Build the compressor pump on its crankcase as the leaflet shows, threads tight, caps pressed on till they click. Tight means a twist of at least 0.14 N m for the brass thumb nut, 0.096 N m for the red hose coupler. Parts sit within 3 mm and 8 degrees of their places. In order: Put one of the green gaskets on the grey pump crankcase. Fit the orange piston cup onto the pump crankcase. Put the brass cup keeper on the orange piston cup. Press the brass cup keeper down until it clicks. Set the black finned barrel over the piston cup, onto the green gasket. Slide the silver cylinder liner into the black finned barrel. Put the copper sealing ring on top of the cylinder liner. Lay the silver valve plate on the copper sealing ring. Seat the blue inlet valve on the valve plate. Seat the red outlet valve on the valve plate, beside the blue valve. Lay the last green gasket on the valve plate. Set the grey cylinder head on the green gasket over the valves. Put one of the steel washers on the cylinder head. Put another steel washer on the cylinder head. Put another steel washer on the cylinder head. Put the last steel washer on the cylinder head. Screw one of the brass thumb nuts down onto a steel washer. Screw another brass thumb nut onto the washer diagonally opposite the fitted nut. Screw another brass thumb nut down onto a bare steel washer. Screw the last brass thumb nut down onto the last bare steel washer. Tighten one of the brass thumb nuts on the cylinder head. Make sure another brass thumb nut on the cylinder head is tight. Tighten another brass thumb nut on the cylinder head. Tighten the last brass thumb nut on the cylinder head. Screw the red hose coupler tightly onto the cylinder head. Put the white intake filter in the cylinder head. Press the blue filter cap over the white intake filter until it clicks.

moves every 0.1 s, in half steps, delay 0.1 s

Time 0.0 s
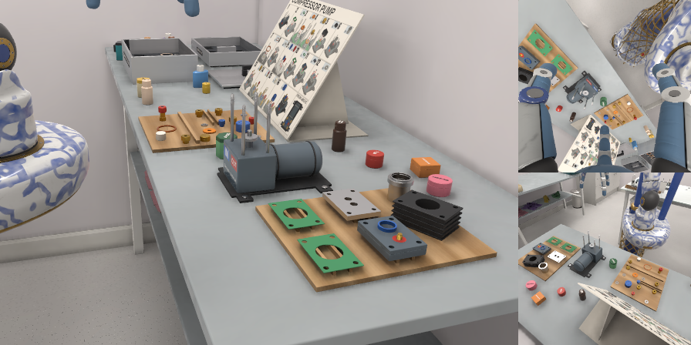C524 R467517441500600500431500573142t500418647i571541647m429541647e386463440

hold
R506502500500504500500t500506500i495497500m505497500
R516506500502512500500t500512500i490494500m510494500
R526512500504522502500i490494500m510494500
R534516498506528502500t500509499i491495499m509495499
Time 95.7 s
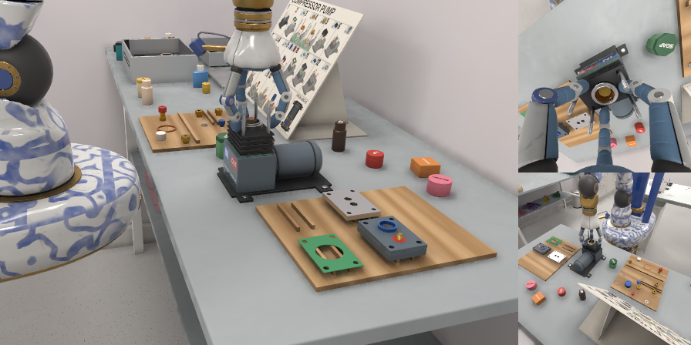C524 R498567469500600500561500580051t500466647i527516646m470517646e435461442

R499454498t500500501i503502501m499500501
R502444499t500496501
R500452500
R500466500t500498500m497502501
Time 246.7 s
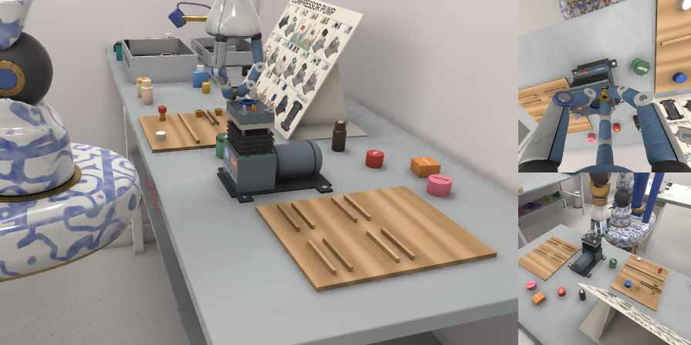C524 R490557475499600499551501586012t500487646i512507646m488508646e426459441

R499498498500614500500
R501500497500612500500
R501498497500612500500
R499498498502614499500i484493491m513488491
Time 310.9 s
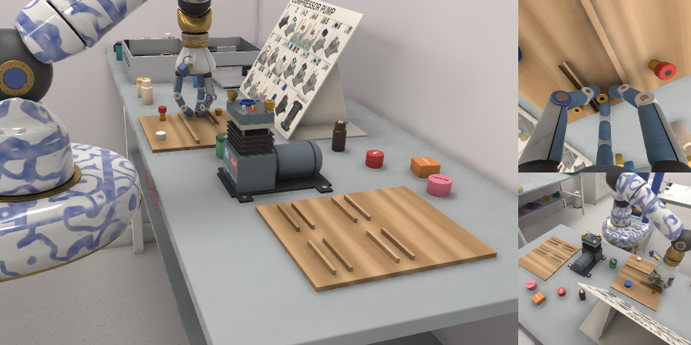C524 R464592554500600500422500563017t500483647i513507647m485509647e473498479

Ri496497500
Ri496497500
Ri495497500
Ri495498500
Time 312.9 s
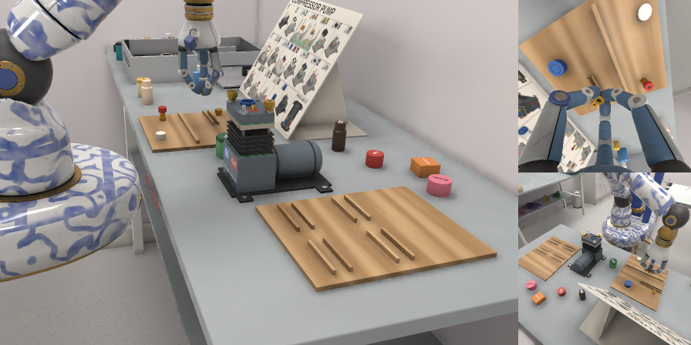C524 R468575541500600501418500557008t500484645i504502644m487508646e473487463

R529456403498484501500e494468404
R529456403498484501500
R529454403498484501500
R529454403498484501500
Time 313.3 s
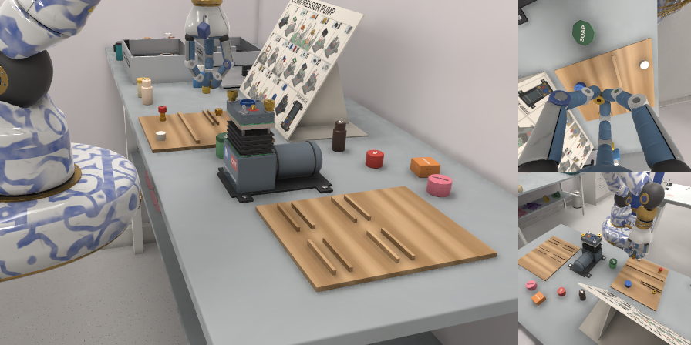C524 R476564518501600501411500545008t500484645i504502645m487508645e470478442

R529456404496484502500e477490410
R530458403496486502500e479500411
R530460403498484501500
R530466401498484501500
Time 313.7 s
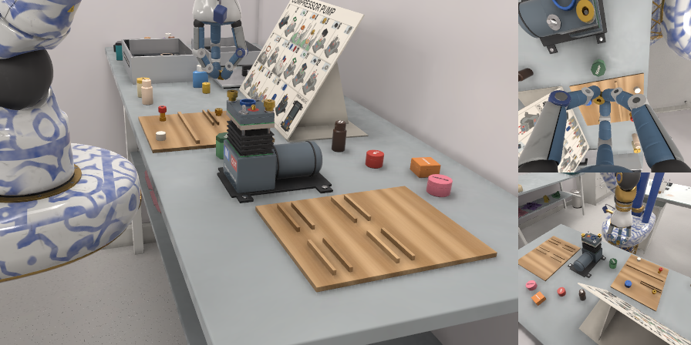C524 R482554497500600500406500535008t500484645i504502645m487508645e464475421

R530476396498484501500m510491494
R533484395498484501500
R532492397496484502500
R529498404496484502500
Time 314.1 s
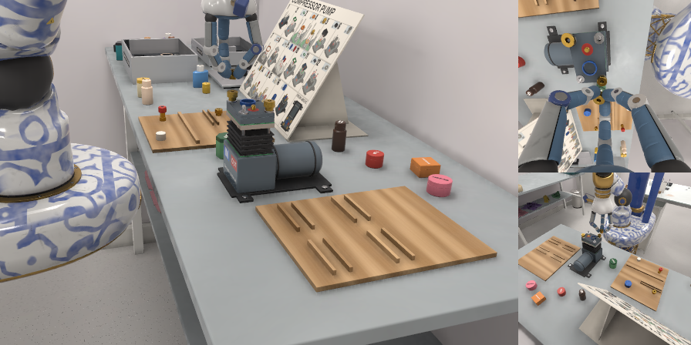C524 R489549477501600501403500524008t500484645i504502645m487508645e458479401

R525500419498486501500
R518500439498490501500
R511500462498494501500t500510496i492496496
R506500484
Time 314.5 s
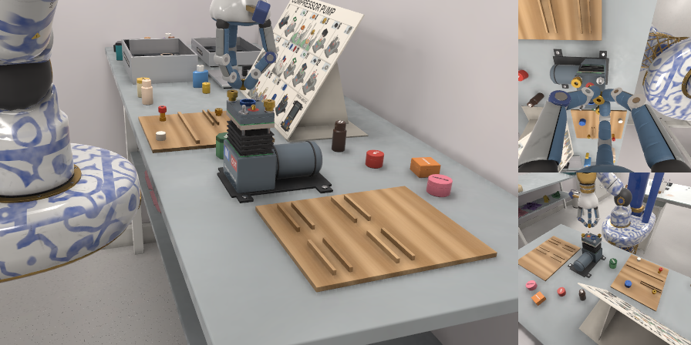C524 R494549458500600500401500514008t500484645i504502645m487508645e454485388

hold
hold
hold
R500504500
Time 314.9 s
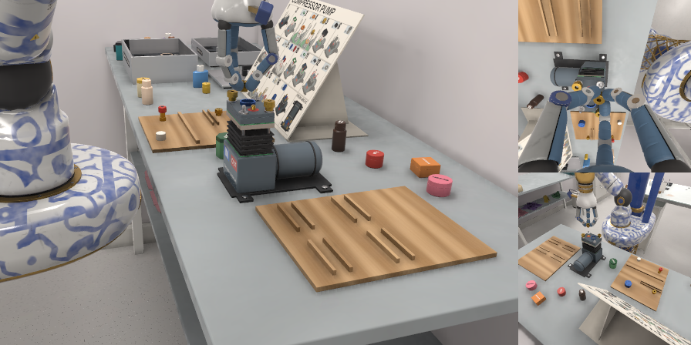C524 R495549457500600499401500513008t500484646i504502645m487508646e454486387

R501508502
R501510502
R500510500
R500510500
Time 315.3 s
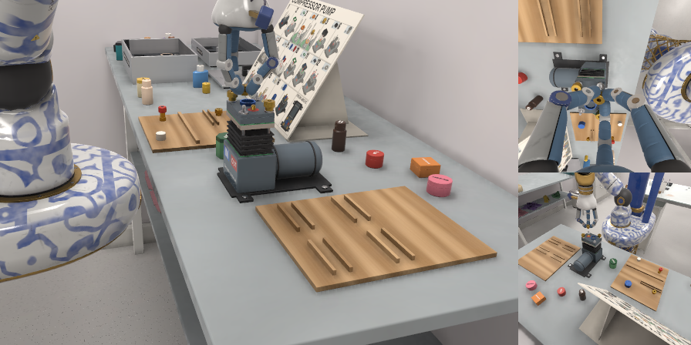C524 R495551457499600499401500513008t500484646i504502645m487508646e454486387

R500508500
R500508500
R500510500
R500510500
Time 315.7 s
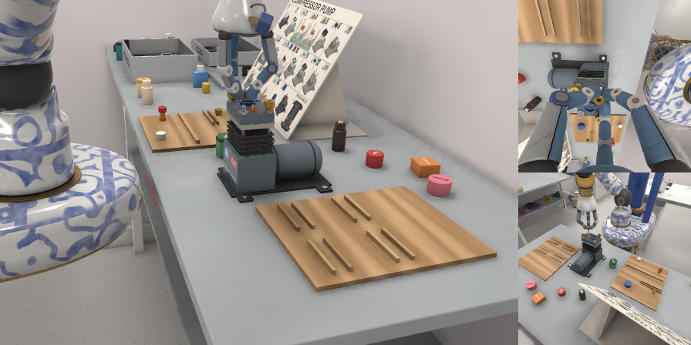C524 R495553457499600499401500513008t500484646i504502645m487508646e455487387

R500508500501500497500
R500506500
R500506500500500500500
R500508500t500510494i493497495m510490493
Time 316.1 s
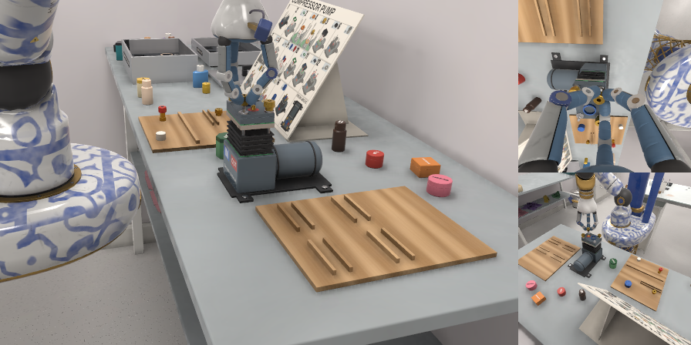C524 R495555457501600499401501513008t500484646i504502645m487508646e455487386

R500508500
R500508500
R500508500
hold
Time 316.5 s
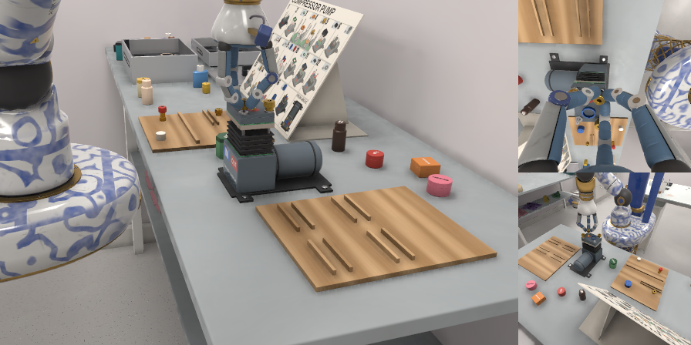C524 R495557457500600499401500513008t500484645i504502645m486508646e455487386

R501502502
hold
R500500500
hold
R501500502
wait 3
R499500503500518500500
R498500505500542500500
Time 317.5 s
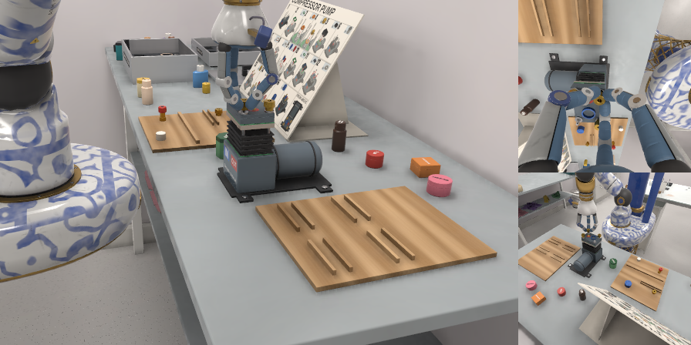C524 R495557457500600499401500513008t500484645i504503645m487508645e455487386

R496500506500572500500
R497500508499596498500
R498500510499606498500
R500500511502608499500
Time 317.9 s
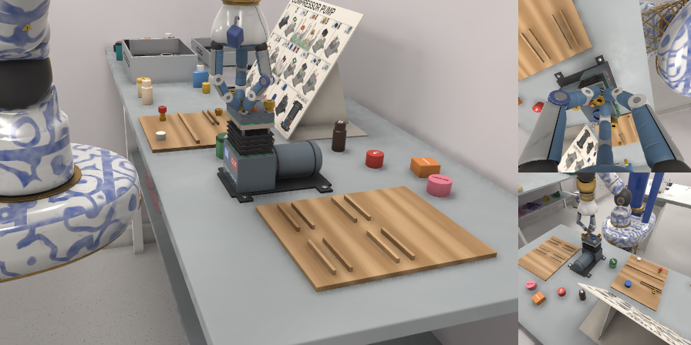C524 R494557458500600499420501561008t500484645i505502645m487508645e450479392

R502500510502608499500
R504500509502608499500
R507500510500608500500
R508500507500608500500
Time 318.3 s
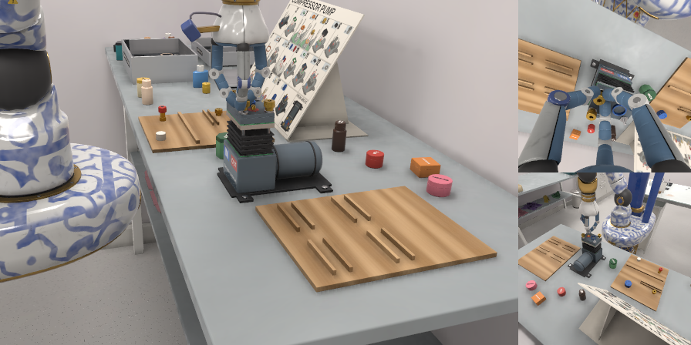C524 R494557460500600499491501600008t500484645i505502645m487508645e441468405

R510500507501608497500
R511498504501608497500
R510498502502606499500
R512500501502606499500
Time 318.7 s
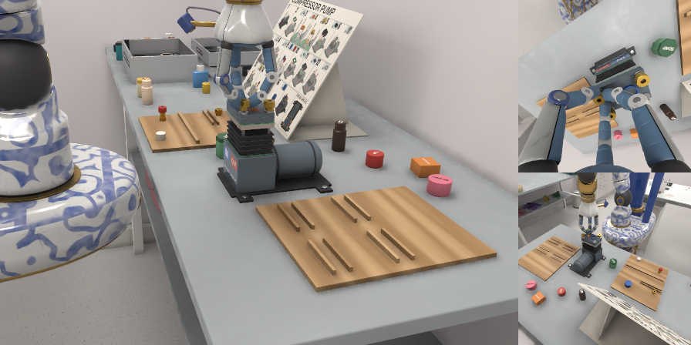C524 R496557461500600499568501573008t500484645i505502645m487508645e433461421

R511498500499608498500i493498497
R510498498499608498500
R509500496502606499500
R507498492502606499500
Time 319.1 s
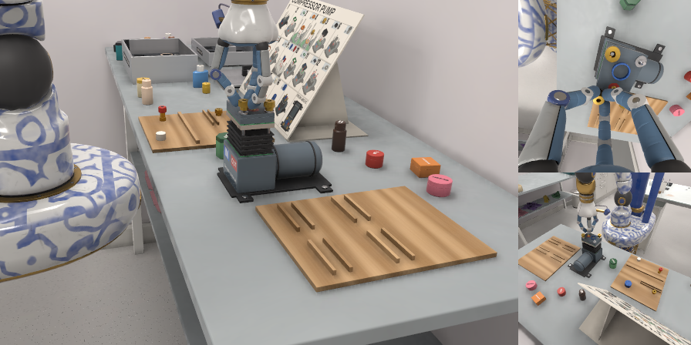C524 R497557461500600499600500509008t500484645i504502645m487508645e431460431

R506498493502608499500
R503500492499608498500
R502500490500608500500
R500498491500608500500
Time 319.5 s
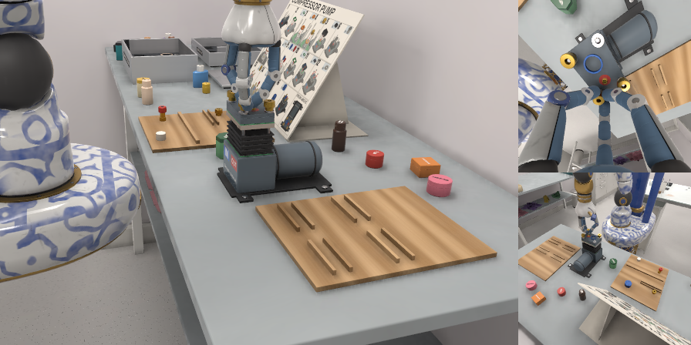C524 R499557459500600499567499426008t500484645i504502645m486508645e430459433

R499498492500606500500
R498500495501600497500
R498500496499562498500
R500498500500520500500
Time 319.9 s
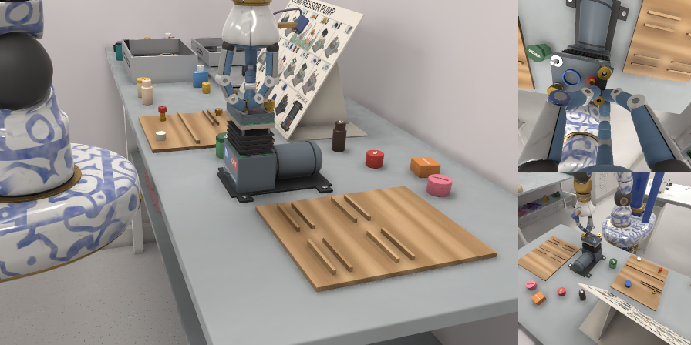C524 R498557458500600500493500400008t500484645i504502645m486508645e428459435

hold
R500498500500500500500
Rt500507497i496497497m508492495
Rt500503499i499499499m503497499
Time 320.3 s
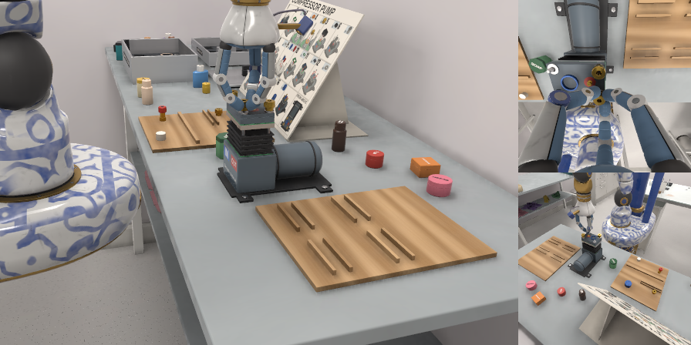C524 R498557458500600499483499401008t500484645i504502645m486508645e428459436

R499498503t500499500i501500500m499500500
R497498503t500499500i501501500m499501500
R497498503t500498500i501501500m498500500
R497498503
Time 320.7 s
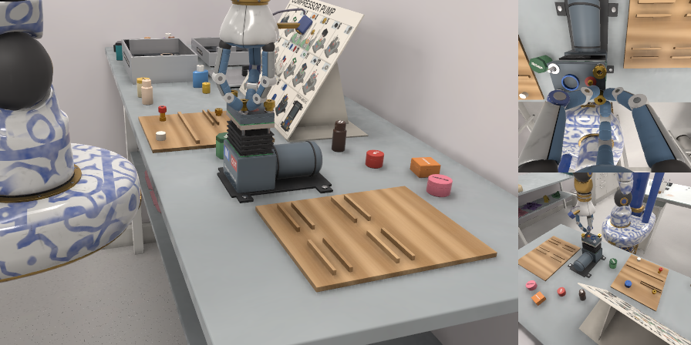C524 R498557458500600499483499401012t500483645i506504646m485510646e428459436

R497498503i500500499
R497498503t500501499m499499499
R495498502t500502499i498499498
R495498502500494500500t500503500i497498498
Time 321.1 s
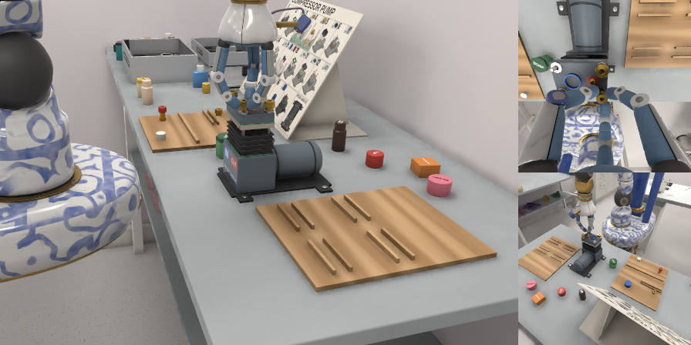C524 R497557459500600499483499401015t500482645i508505646m484510646e427459436

R497498503500488500500
R497500503500482500500t500502500i495497497
R496500502500472500500i494496496m501500500
R496498502498438501500t500502499i493495496
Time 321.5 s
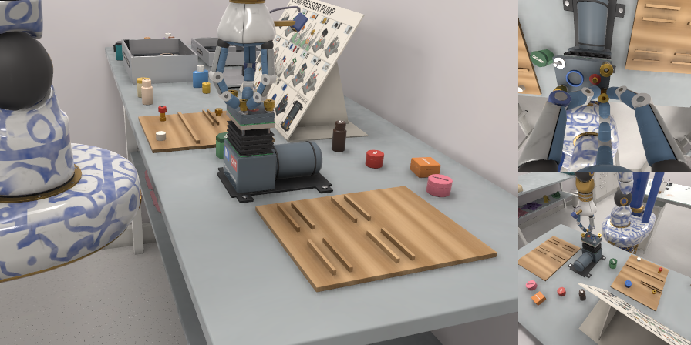C524 R497557459500600499492499400015t500484645i509507647m483510645e426459437

R496498502498404501500
R496500502499388503500i492493495m502499500
R498500501499386503500i492492495
R497498499499384503500i491491494
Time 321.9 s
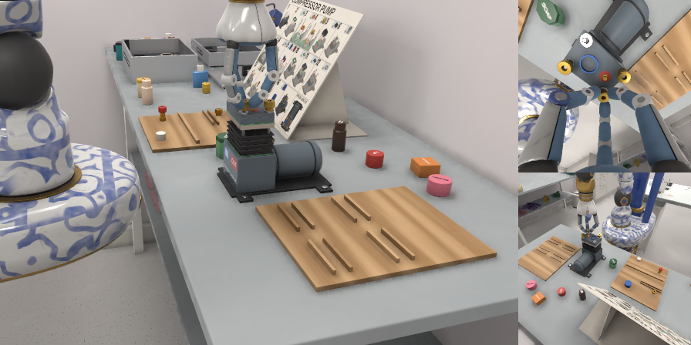C524 R497557459500600499561499421014t500485645i509508647m485509645e426459437

R497498499500384500500t500502499i491491494e499500494
R497500499500384500500t500503499i491490494
R497500497498386501500i491490494
R497500497499384503500i490490493
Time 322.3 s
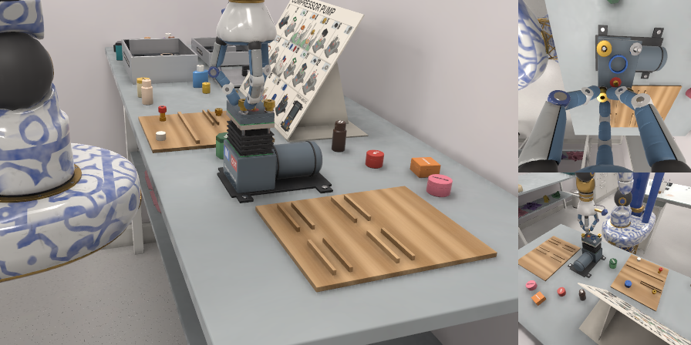C524 R497556460501600500600499497014t500484645i508507646m485509645e426459436

R498500496499384503500i490489493
R500500496498386501500t500504498
R500500496498386501500t500505498i489489492
R502500495498384501500i488489492
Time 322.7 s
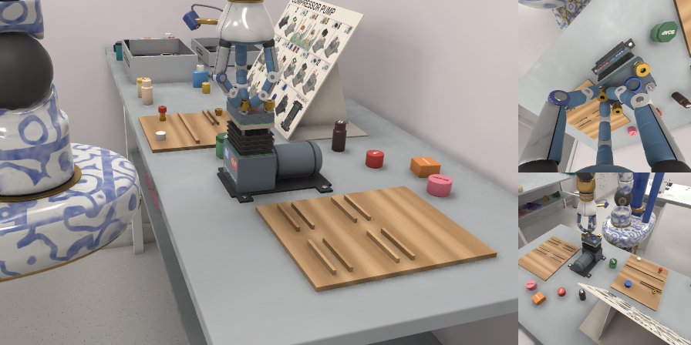C524 R496556460500600499574500567014t500483645i509506647m486509645e427459436

R504500494500384500500
R505500496500384500500t500506497i487488491e502500490
R505500496498384501500
R505500498498386501500i486488490
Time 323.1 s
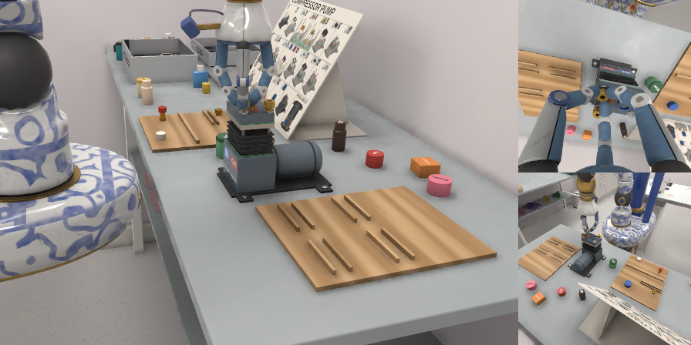C524 R495556460500600500485500599013t500484645i509506647m486509645e427459435

R506500499500386500500t500506497i485487489e508502479
R506500499500384500500e513504466
R506500499500384500500t500507497i484487488
R505500502500384500500i484486488
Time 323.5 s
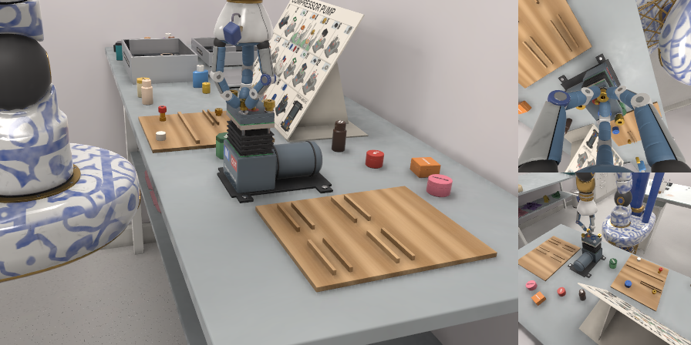C524 R495556459499600499415500552013t500484645i509506647m486509645e428459430

R506500504500392500500i484486488
R506500504502434499500t500507497i483485487
R504500505501476497500
hold
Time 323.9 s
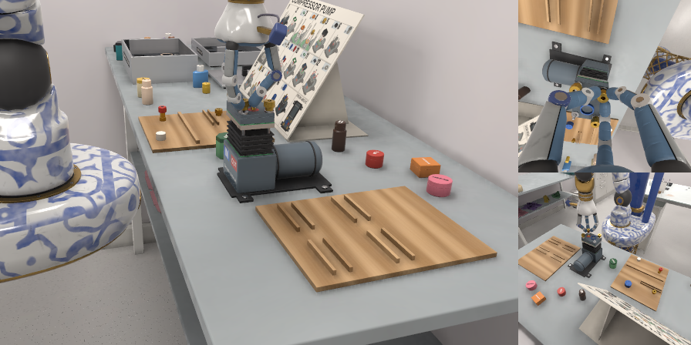C524 R496556458499600499400499494013t500485645i508506647m485509645e433462419

Ri482484486
Rt500501500i489489492
R503500507500504500500t500503499i490491493m506496497
R503500507500510500500t500508497i485490491m512492494
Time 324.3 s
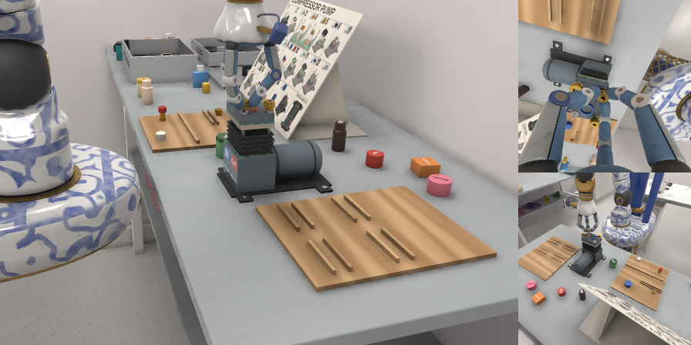C524 R496556458500600499400500492013t500485645i508507647m485509645e433462418

R502500505502516499500t500510496i483488489m513492493
R504500505502530499500i482488488m511492494
R504500505500564500500t500509495i483488488
R504500505499598498500m509492494
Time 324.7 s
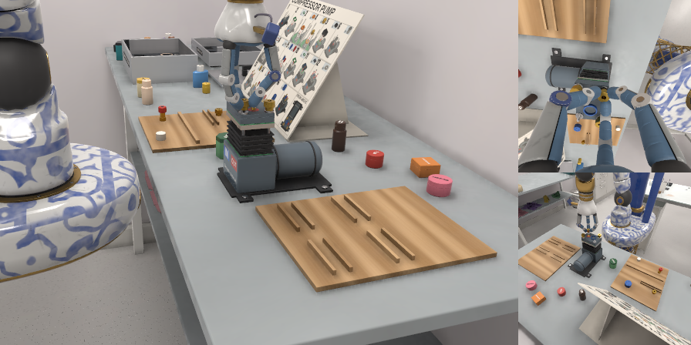C524 R496556459500600499401500513012t500485645i509507647m488509645e432461421

R503500503501614497500
R503500503501618497500
R505500502501618497500
R505500502501618497500
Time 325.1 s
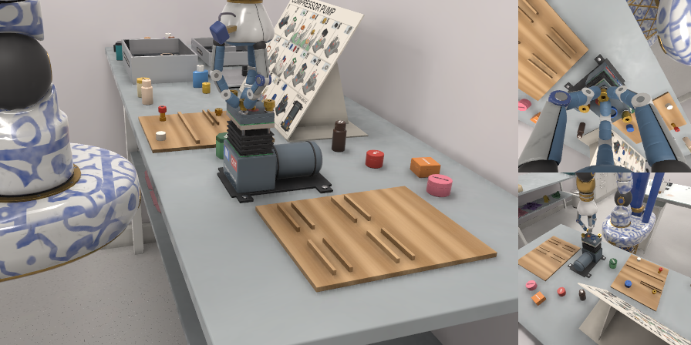C524 R496557459500600499436501576011t500485645i510506647m489508644e428459433

R504500500501618497500
R506498499502618499500m508493495
R504498498502618499500
R504500498501618497500
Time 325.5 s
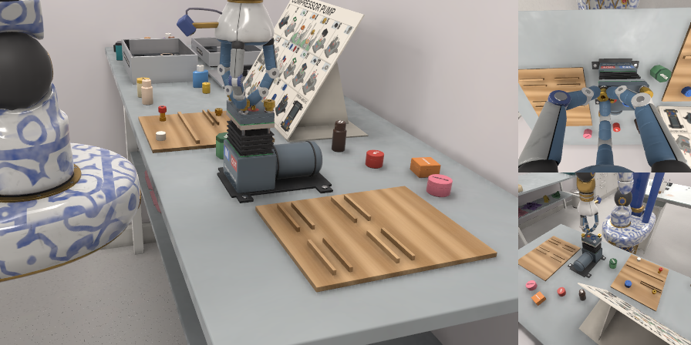C524 R496556460500600500530500595012t500484645i510506647m488508644e427459435

R504500498499618498500
R503500497500616500500
R503500497502616499500
R500498496502618499500
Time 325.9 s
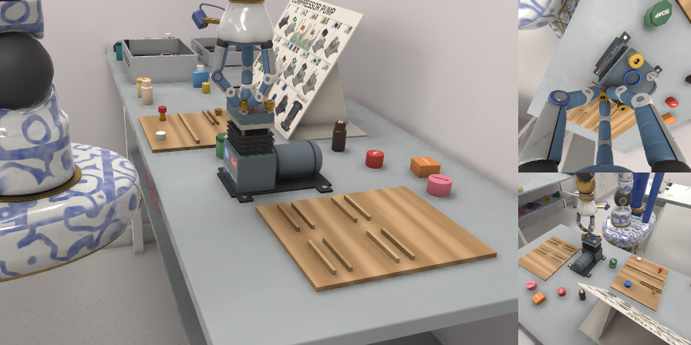C524 R496557460500600499588501547011t500484645i509506646m488508645e427459436

R498498496500618500500
R499500498500618500500
R499500498499618498500
R497500499499618498500
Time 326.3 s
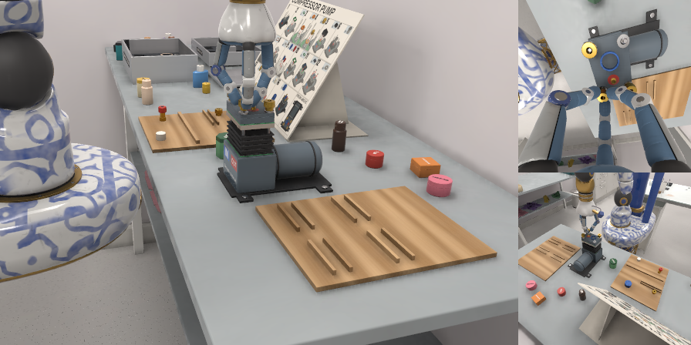C524 R497557459500600499587500450012t500484645i509506646m487508645e427459436

R497498499502618499500
R497498499502618499500
R496500502500618500500t501510496i484487489
R496500502500616500500
